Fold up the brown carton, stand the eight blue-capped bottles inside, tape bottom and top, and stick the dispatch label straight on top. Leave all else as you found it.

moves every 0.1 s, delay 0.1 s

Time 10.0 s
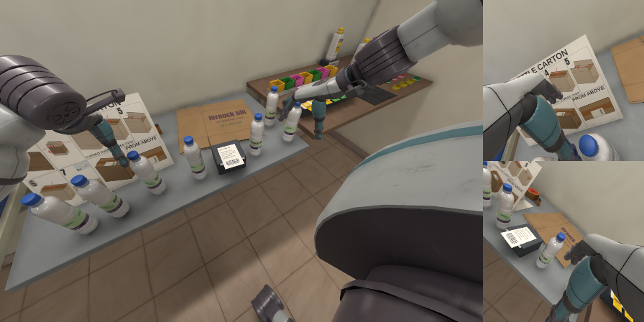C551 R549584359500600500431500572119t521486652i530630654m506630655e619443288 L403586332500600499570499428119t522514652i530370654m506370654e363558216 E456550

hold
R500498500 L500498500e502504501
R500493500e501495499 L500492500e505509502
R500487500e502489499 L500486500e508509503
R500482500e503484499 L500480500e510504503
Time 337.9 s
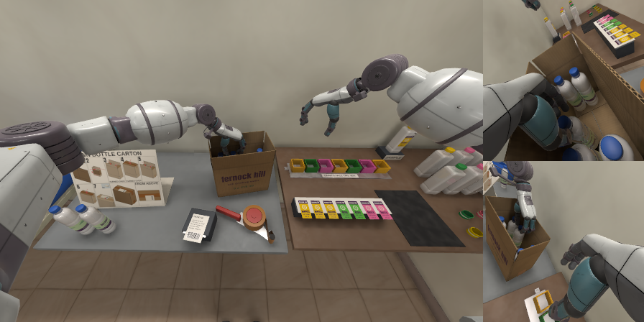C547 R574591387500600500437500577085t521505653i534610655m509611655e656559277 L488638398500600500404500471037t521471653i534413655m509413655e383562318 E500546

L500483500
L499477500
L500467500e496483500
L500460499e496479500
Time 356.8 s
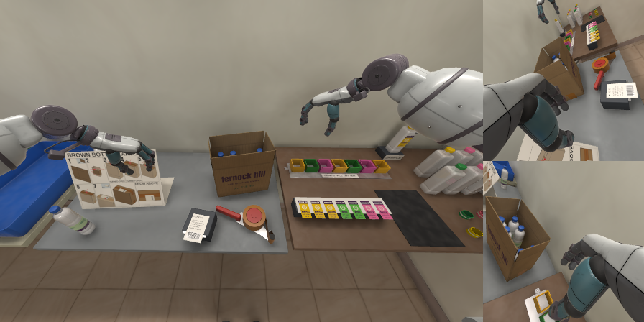C547 R574590387500600500437500577085t521505653i534610655m509611655e656558277 L397615349501600500410501455044t521474653i534410655m509410654e329545240 E500546

L449509482499498500500
L449509482499498500500
L449508482500497500500
L448508482500497501500
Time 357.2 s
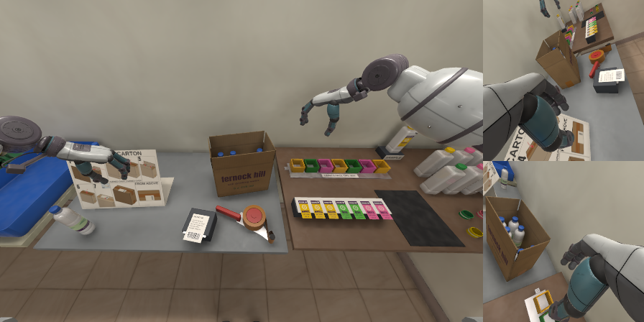C547 R574590387500600500437500577085t521505653i534610655m509611655e656558277 L375618341501600500412501452044t521474653i534410655m509410654e327542226 E500546

Re500500500 L448508482499497501500e500496478
L449509482499497500500
L449508483500497500500
L448509482
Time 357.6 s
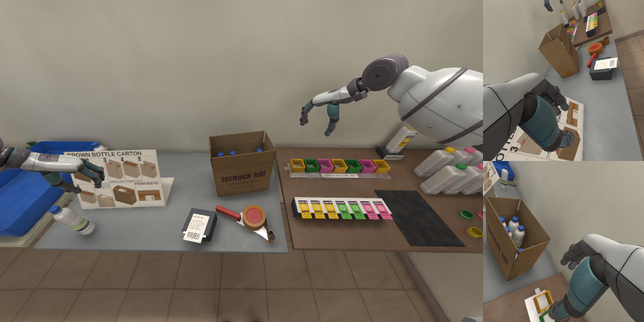C547 R574590387500600500437500577085t521505653i534610655m509611655e656558277 L353622333501600500414501448044t521474653i534410655m509410654e327539216 E500546

L448508482500498501500
L449509482500497501500
L453509484499497501500
L458507486499498500500
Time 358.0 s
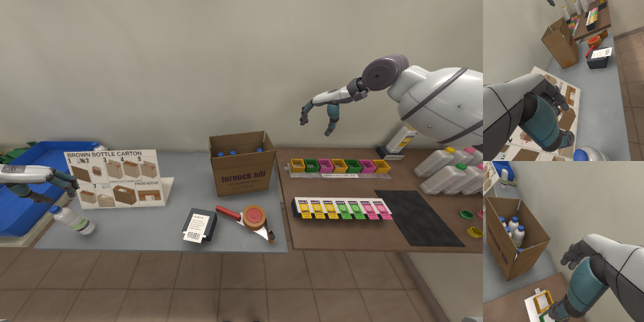C547 R574590387500600500437500577085t521505653i534610655m509611655e656558277 L330626325501600501416501445044t521474653i534410655m509410654e327537211 E500546

L469505490500498500500
L480503493
L491501496
L498500499
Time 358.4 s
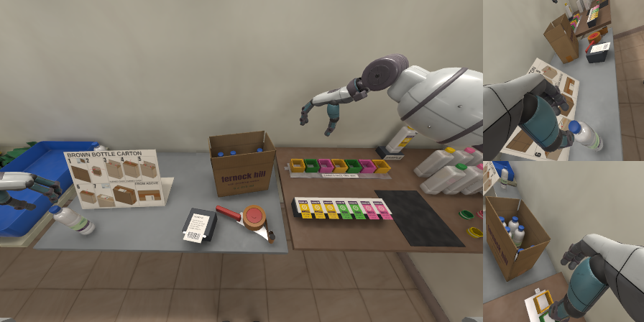C547 R574590387500600500437500577085t521505653i534610655m509611655e656558277 L319627321501600501418501443044t521474653i534410655m509410654e327537210 E500546

hold
hold
L501505500
L501510499
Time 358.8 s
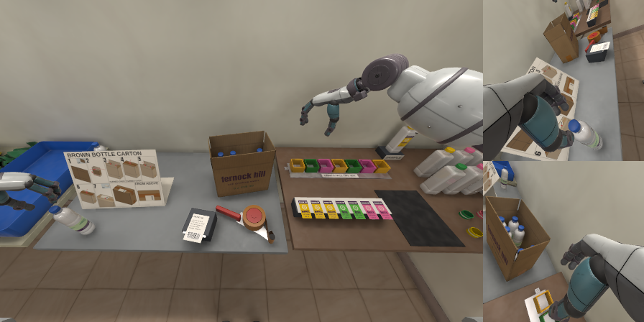C547 R574590387500600500437500577085t521505653i534610655m509611655e656558277 L318627321501600500418501443044t521474653i534410655m509410654e327537210 E500546

L502516499
L502519499t500497500i500503500m500502500
L501519500t500494500i500506500m500505500
L501516500i500506500
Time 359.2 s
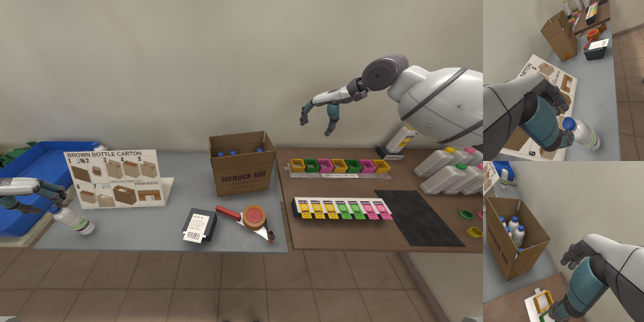C547 R574590387500600500437500577085t521505653i534610655m509611655e656558277 L319635320501600500418501443041t521473653i534412655m509411654e327538211 E500546

L501511500t500495500i500506500m500505500
L500506500t500496500i500506500m500505500
Lt500496500i500506500m500505500
Lt500496500i500506500m500505500
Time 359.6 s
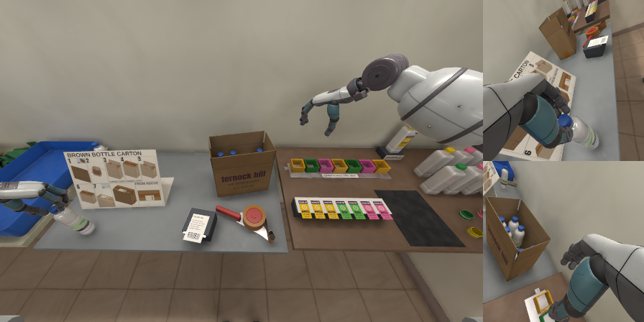C547 R574590387500600500437500577085t521505653i534610655m509611655e656558277 L319639320501600500418501443027t522466653i534420655m509418654e327539213 E500546

Lt500496500i500501500m500505500
Lt500501500m500505500
Lt500499500i499504499m500501500
Lt501488497i499509498m499505498
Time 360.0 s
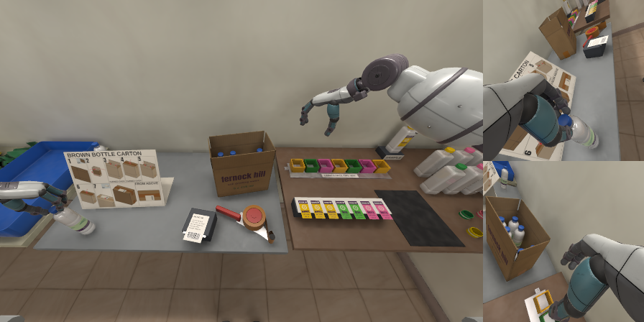C547 R574590387500600500437500577085t521505653i534610655m509611655e656558277 L319639320501600500418501443023t522465654i534421655m509422655e327539213 E500546

Lt502478494i498512497m499508496
Lt502477493i498511496m499509496
Li498512496m500510496
Li498513496
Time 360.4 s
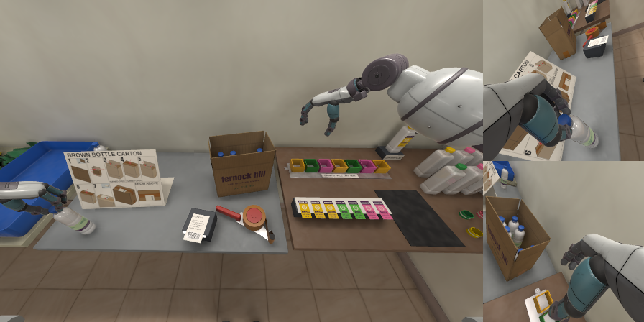C547 R574590387500600500437500577085t521505653i534610655m509611655e656558277 L319639320501600500418501443019t521463653i534424655m509423654e327539213 E500546

hold
hold
L500498500
L500494500
L502488501t503477493
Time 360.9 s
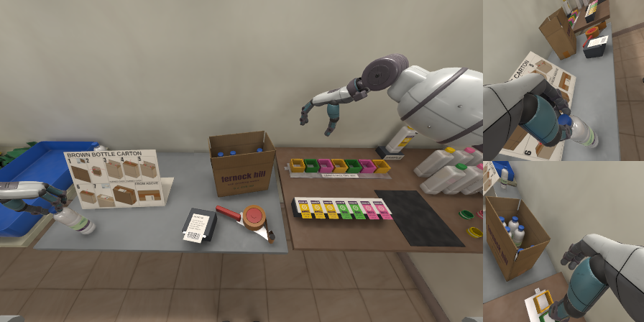C547 R574590387500600500437500577085t521505653i534610655m509611655e656558277 L319639320501600500418501443019t521463653i534424655m509423654e327539213 E500546

L505480502t503474491i497514495m499512495e500501493
L514474505t503471490i497516494m499513494
L524469509500501500500t504470489i497517494m499514494
L534469513500502500500
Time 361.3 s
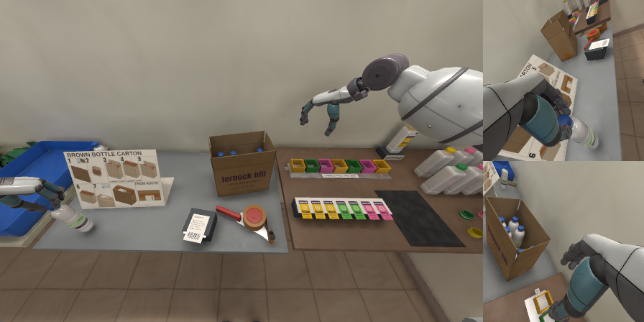C547 R574590387500600500437500577085t521505653i534610655m509611655e656558277 L322632321501600500418501443018t521462653i534424655m509423654e328538210 E500546

L540471516500502500500
L543472518500502500500
L544472518500502500500
L545472518500502500500
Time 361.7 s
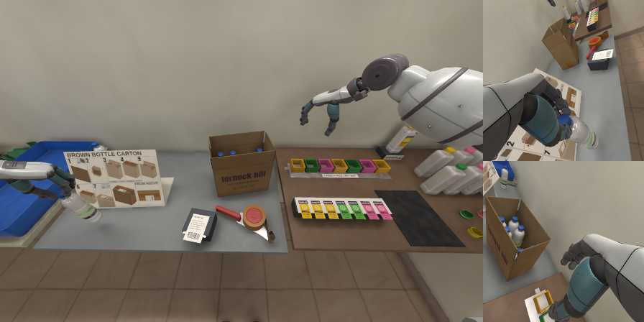C547 R574590387500600500437500577085t521505653i534610655m509611655e656558277 L338620328500600500416500446018t521462653i534424655m509423654e327537210 E500546

L545473518500503499500
L545473518500503499500
L545472518500502499500
L545472518500502500500
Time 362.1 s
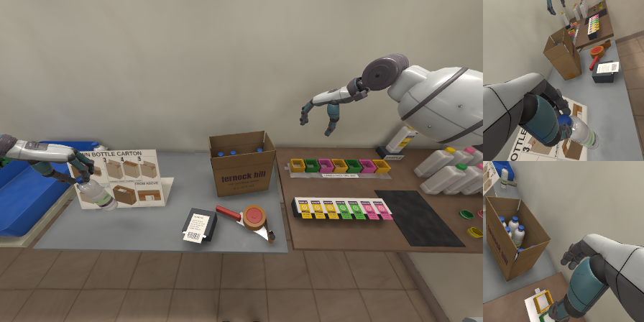C547 R574590387500600500437500577085t521505653i534610655m509611655e656558277 L357609336500600500414500449018t521462653i534424655m509423654e327538216 E500546

L545472517500502500500
L545473518500502499500
L544472518501502499500
L544472518501503500500
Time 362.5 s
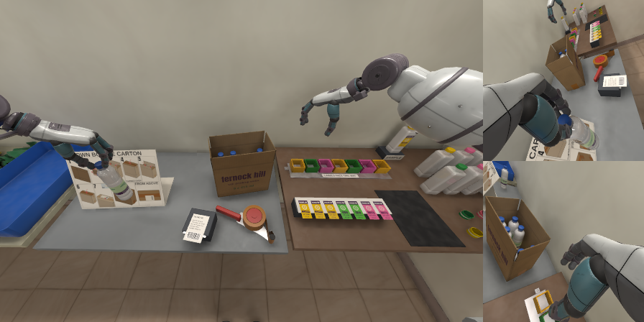C547 R574590387500600500437500577085t521505653i534610655m509611655e656558277 L376598344500600500413500451018t521462653i534424655m509423655e327540226 E500546

L545473517500503500500
L545473518e506500536
L545472518500502499500e507498536
L544471518501502500500e509498538
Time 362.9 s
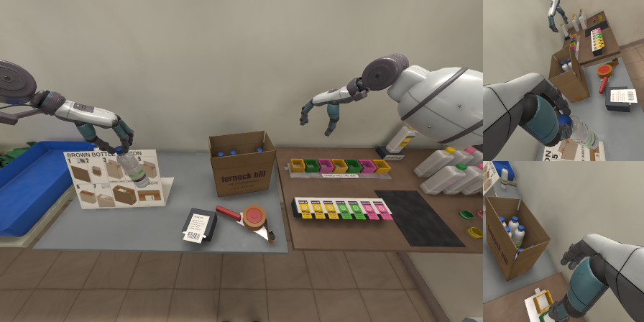C547 R574590387500600500437500577085t521505653i534610655m509611655e656558277 L395588352500600500411500454018t521462653i534424655m509423655e329542240 E500546

L545473517500502500500e510499538
L545473518500502500500e512497540
L544472518500503500500e514495541
L544473518e516495541
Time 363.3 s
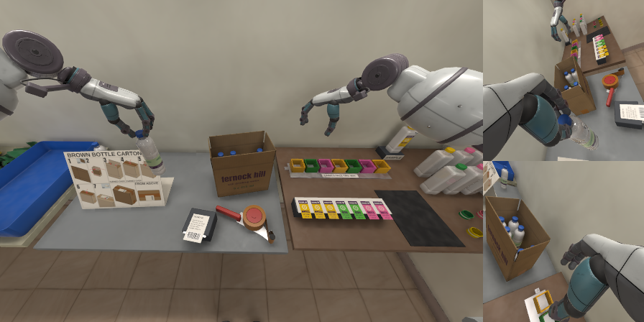C547 R574590387500600500437500577085t521505653i534610655m509611655e656558277 L414577360500600500410500457018t521462653i534424655m509423655e333541257 E500546

L545472518501502499500e518493540
L545472517501502499500e521492540
L545473517500502500500e523491541
L545474518501502500500e525490540
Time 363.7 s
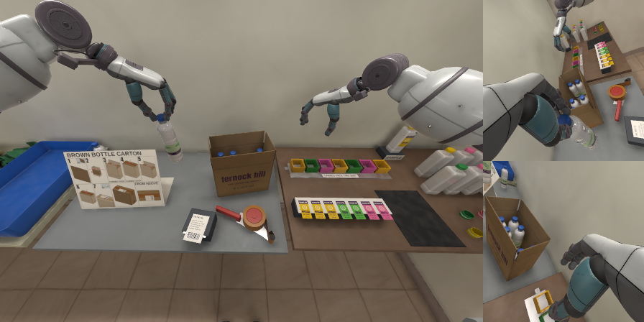C547 R574591387500600500437500577085t521505653i534610655m509611655e656558277 L434566368500600500408500460018t521462653i534424655m509423655e341538275 E500546

L546480518500503500500e527491540
L547483519e528491538
L548490519501502500500e530493537
L549495520501502500500e532495536
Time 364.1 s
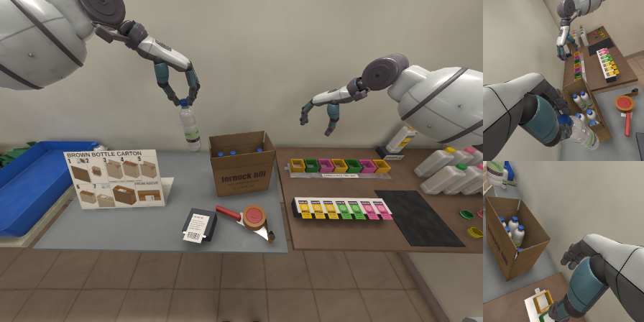C547 R574590387500600500437500577085t521505653i534610655m509611655e656558277 L453557376500600499407500464018t521462653i534424655m509423655e353534293 E500546

L550495520501502500500e535494534
L550497520501502500500e536495533
L551498519501502500500e537495531
L550500519500502500500e539497531
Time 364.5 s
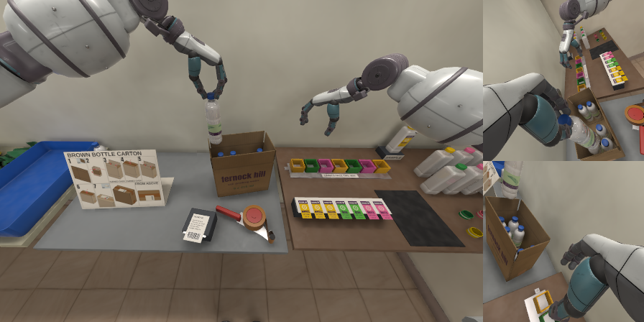C547 R574590388500600500437500577085t521505653i534610655m509611655e656558277 L475556386500600500406500467018t521462653i534424655m509423655e368532309 E500546

L549497520501502499500e540495528
L546497519501502499500e539495524
L541497516501502500500e536496520
L530497511e527497514
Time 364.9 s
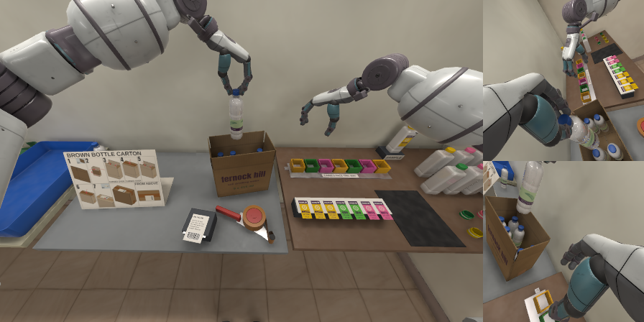C547 R574590387500600500437500577085t521505653i534610655m509611655e656558277 L496557394500600499405500470018t521462653i534424655m509423655e386530321 E500546

L518498507501501500500e517498508
L507497503e507498503
Le501499500
hold
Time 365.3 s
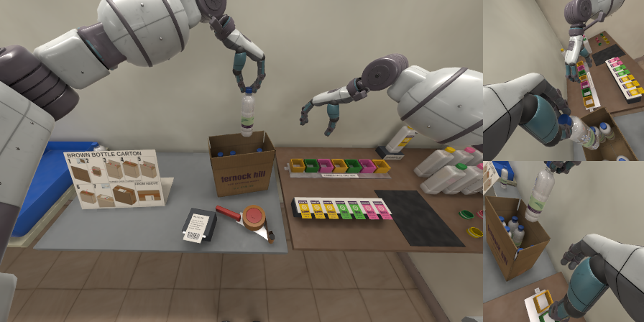C547 R574591387500600500437500577085t521505653i534610655m509611655e656558277 L505557398500600500404500471018t521462653i534424655m509423655e394529326 E500546

hold
hold
hold
hold
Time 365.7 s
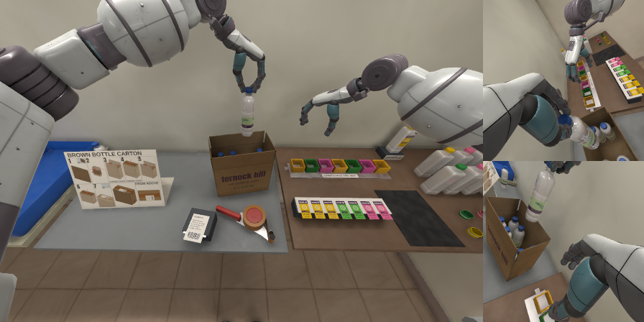C547 R574591387500600500437500577085t521505653i534610655m509611655e656558277 L505557398500600500404500471018t521462653i534424655m509423655e394530326 E500546

L500497499t505471490m499514493
L500497499
hold
hold
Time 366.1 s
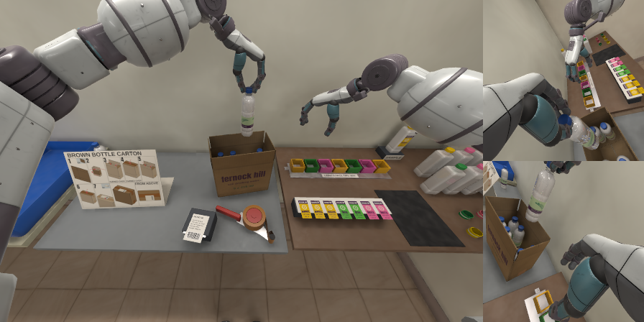C547 R574591387500600500437500577085t521505653i534610655m509611655e656558277 L505557398500600500404500471018t522462653i534424655m509423654e394529326 E500546

L500503499
L500510499
L500521499
L500529500e496514499
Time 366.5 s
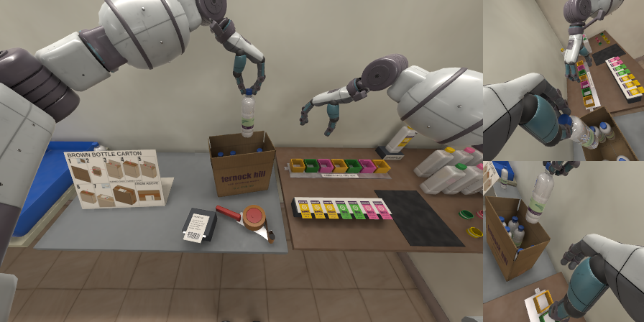C547 R574591388500600500437500577085t521505653i534610655m509611655e656558277 L505559398500600500404500471018t522462653i534424655m509423654e394531326 E500546

L500536501500501500500e496517499
L500538502e497519499
L500540503e498520500
L500538504e499519499
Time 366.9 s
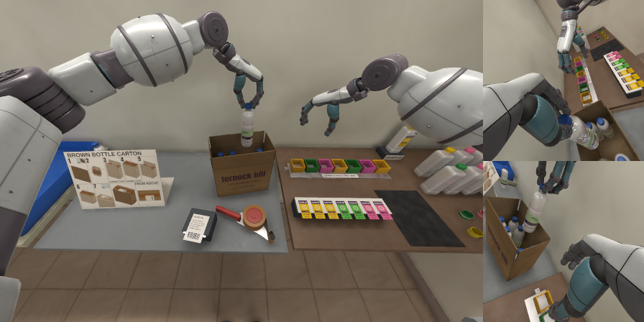C547 R574591387500600500437500577085t521505653i534610655m509611655e656558277 L505575399500600500404500472018t522462653i534424655m509423654e393538325 E500546

L500535503e499518499
L500532502e499516499
L500532501e499516499
L500531500e500515498
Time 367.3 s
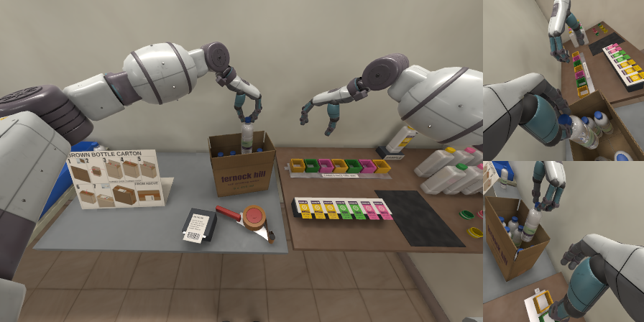C547 R574590387500600500437500577085t521505653i534610655m509611655e656558277 L505591400500600500404500472018t522462653i534424655m509423654e393546325 E500546

L500530500e500514498
L500533500e500516498
L500539499e501520498
L501539500e501519497
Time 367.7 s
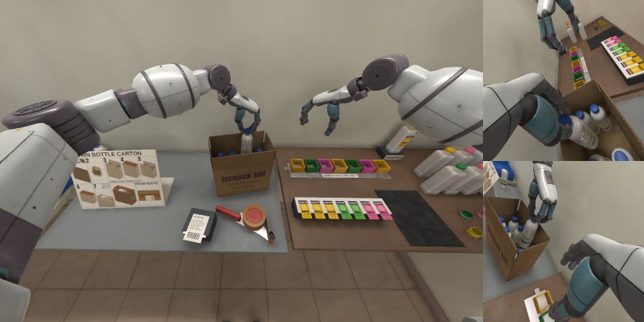C547 R574591387500600500437500577085t521505653i534610655m509611655e656558277 L505607401500600500404500472018t522462653i534424655m509424654e393554325 E500546

L501539500e502519497
L500541499e503521497
L499537499e502518497
L500528500e502513498
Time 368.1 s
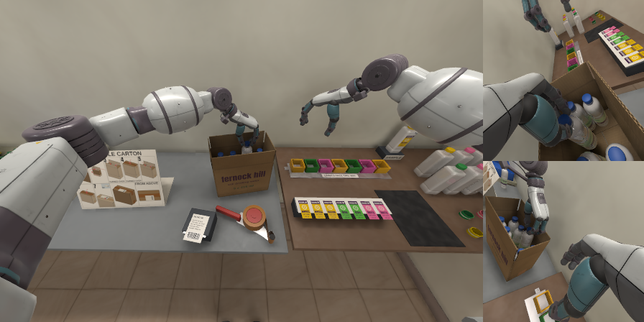C547 R574591387500600500437500577085t521505653i534610655m509611655e656558277 L505626400500600500404500472018t522462653i534424655m509424654e394563324 E500546

L500520500e502510499
L500516499t503478493i498513496m499510496e501508499
L500509499t501492498i499505499m500504499e500504499
L500504499t500501500i500499500m500499500e500501499
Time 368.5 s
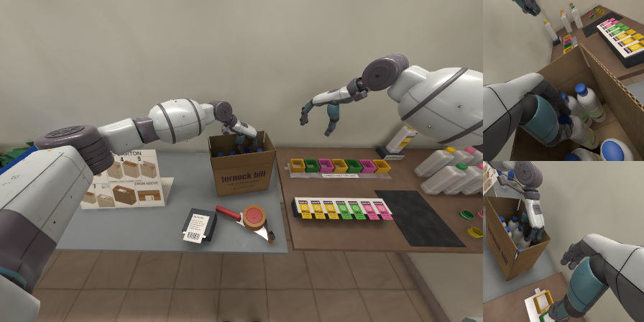C547 R574590387500600500437500577085t521505653i534610655m509611655e656558277 L505637400500600500404500472018t522462653i534424655m509423654e395568323 E500546

hold
L500500499i500499500
Lt500500499m500499500
Lt500502500i500497500m500497500
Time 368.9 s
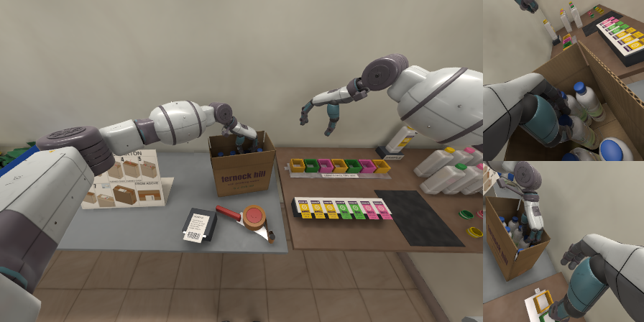C547 R574591388500600500437500577085t521505653i534610655m509611655e656558277 L505638401500600500404500472022t522465653i535422655m509422654e395569323 E500546

Lt500506500i499492500m500492500
Lt500508500i499491499m500492500
Lm500495500
Lt500501500i500498500
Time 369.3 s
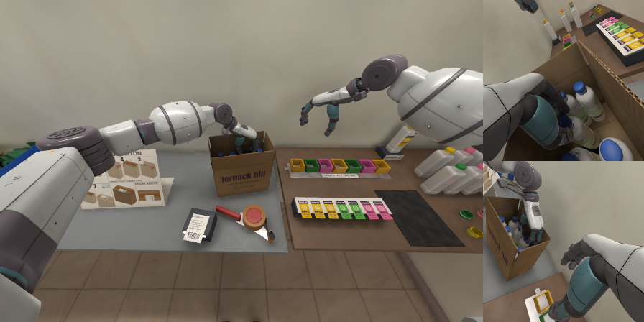C547 R574591387500600500437500577085t521505653i534610655m509611655e656558277 L505638400500600500404500472035t522471653i534415655m509415654e395569323 E500546

Lt500498500
hold
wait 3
L500499501
hold
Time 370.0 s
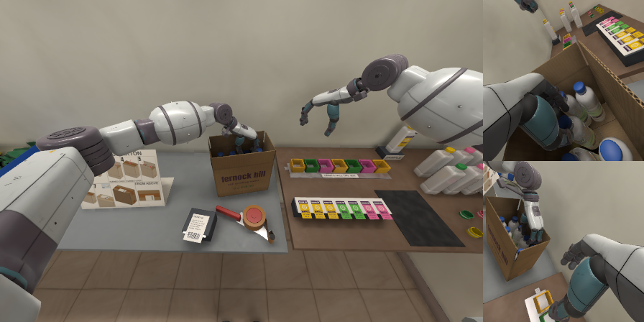C547 R574591387500600500437500577085t521505653i534610655m509611655e656558277 L505638400500600500404500472037t522471653i534413655m509413654e395569323 E500546

hold
hold
L500496500
L500491500
L500483500
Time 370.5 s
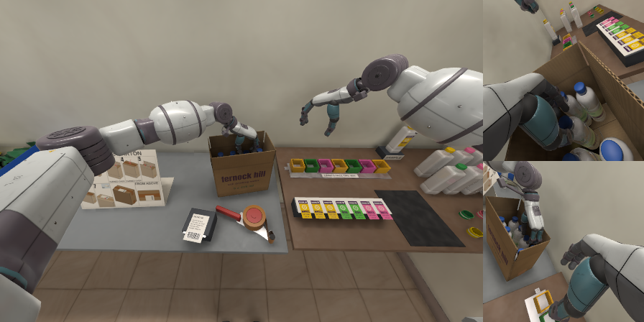C547 R574591387500600500437500577085t521505653i534610655m509611655e656558277 L505637401500600500404500472037t522471653i534413655m509413654e395569323 E500546

L500477499
L499467499e495483502
L499460499e495479502
L500453499e495476502
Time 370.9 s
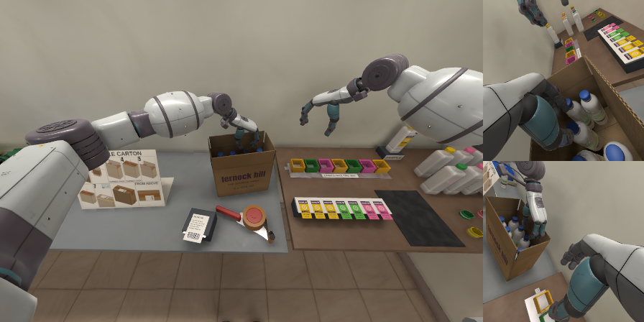C547 R574591387500600500437500577085t521505653i534610655m509611655e656558277 L505625400500600500404500472037t522471653i534413655m509413654e394564323 E500546

L499450498e496476502
L494455499499498500500e492478499
L486463500500496499500t500501500i500499500m500498500e487481495
L472478502500492500500t500503500i500497500m500496500e478487489
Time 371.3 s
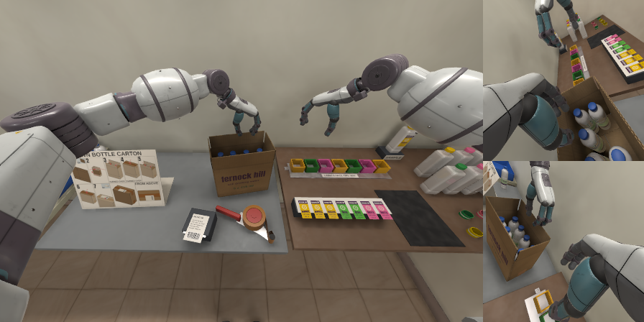C547 R574591387500600500437500577085t521505653i534610655m509611655e656558277 L503606400500600500405500470037t522471653i534413655m509413654e391554324 E500546

L461490503500489500500m500497500e471492484
L452501504499486500500e467497480
L448504505499485500500t500501500e465498477
L447506506500484500500e466498475
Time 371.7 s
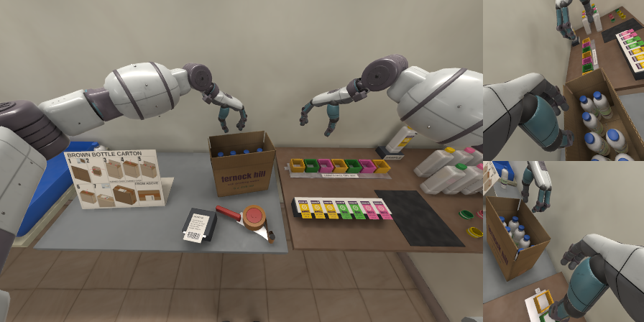C547 R574591387500600500437500577085t521505653i534610655m509611655e656558277 L486602401500600500411500454043t522474653i534410655m509410655e380550318 E500546

L448507505500484500500e468499475
L448506505500485500500e470498475
L448507505500485500500e473498475
L447507505500484500500e475499475
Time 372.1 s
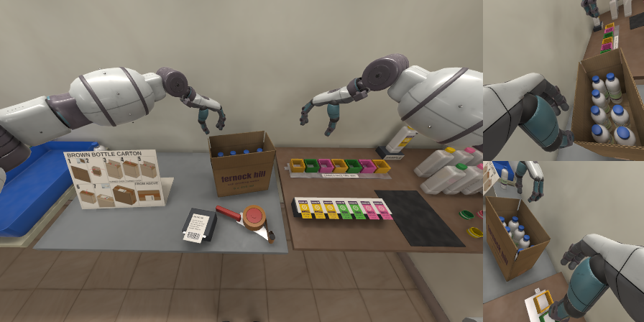C547 R574590387500600500437500577085t521505653i534610655m509611655e656558277 L463605403500600500425500434043t522474653i534410655m509410655e366549307 E500546

L447506505500484500500e477498475
L447509504500485500500e479499477
L448507505500485501500
L448507505500484501500
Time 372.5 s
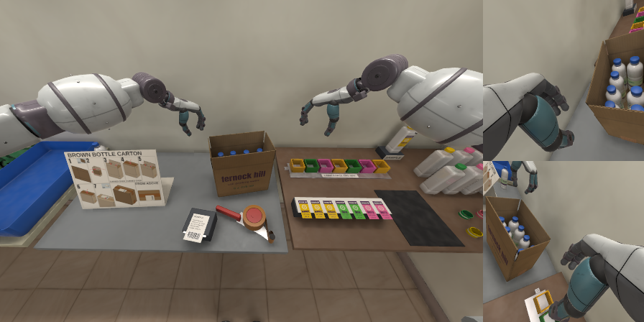C547 R574591388500600500437500577085t521505653i534610655m509611655e656558277 L440608406501600500442501419043t522474653i534410655m509410655e356549296 E500546

L448507505500484500500
L447507505500485500500e485498480
L447507505500485501500e487497482
L447506505501484501500e488498483
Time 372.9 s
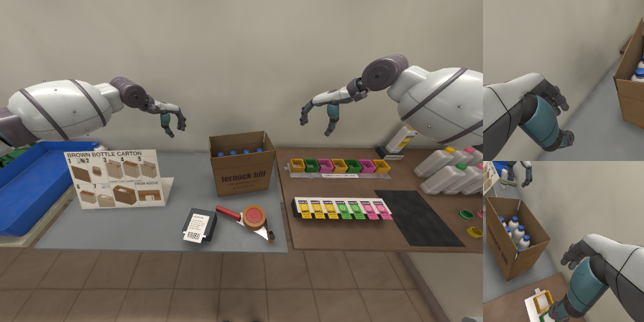C547 R574591387500600500437500577085t521505653i534610655m509611655e656558277 L417611407501600500463500407043t522474653i534410655m509410655e349549287 E500546

L448507505501484500500e490500484
L447507505500484500500e491500486
L447506506500485501500e493500488
L447509505500485501500e494501490
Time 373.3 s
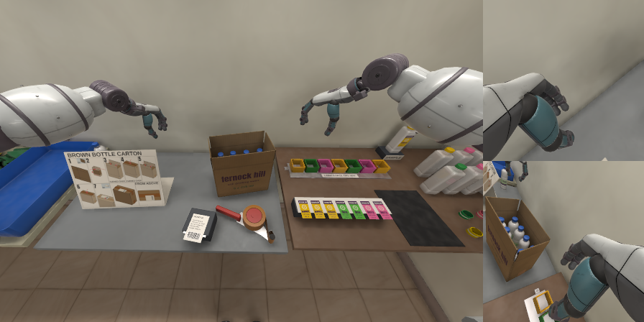C547 R574590388500600500437500577085t521505653i534610655m509611655e656558277 L394614409501600500486500401043t522474653i534410655m509410655e344549280 E500546

L448506506500484500500e495500491
L448507504500484500500e496501493
L448508504500484501500e497501494
L448507505501485501500e498501496
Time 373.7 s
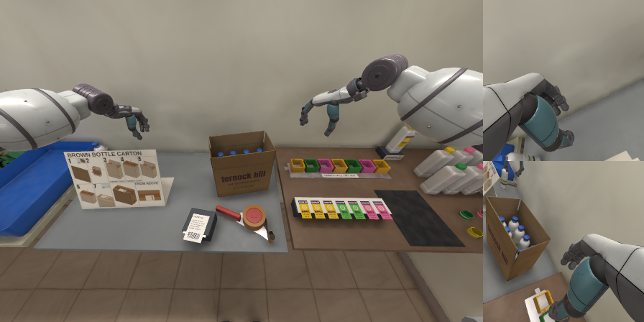C547 R574591387500600500437500577085t521505653i534610655m509611655e656558277 L371617411501600500509500400043t522474653i534410655m509410655e342549276 E500546

L448507506500485501500e499501498
L447507506500484501500e500502501
L448507506500484501500e502502503
L448506505501484501500e503502504
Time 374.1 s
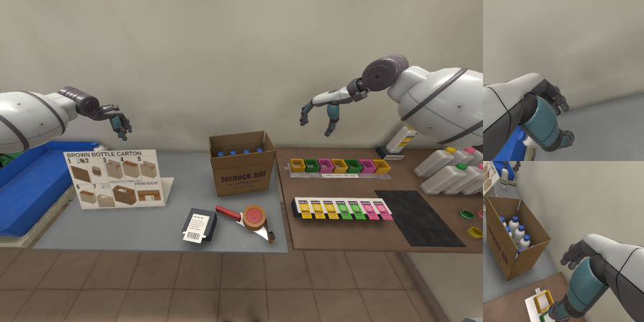C547 R574591387500600500437500577085t521505653i534610655m509611655e656558277 L348620413501600500532499405043t522474653i534410655m509410655e341549275 E500546

L448505505501484501500e504502507
L448508504500485501500e506504510
L448509505500485501500e508505514
L447506506500484501500e510504516
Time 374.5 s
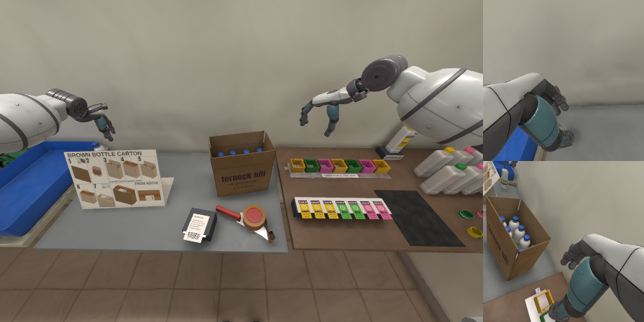C546 R574591387500600500437500577085t521505653i534610655m509611655e656558277 L326624415501600500553500415043t522474653i534410655m509410655e343551278 E500546

L449508506500484501500e513505521
L452507506500486501500e515505522
L458504506501487501500e517505523
L469504503500490501500e516505520
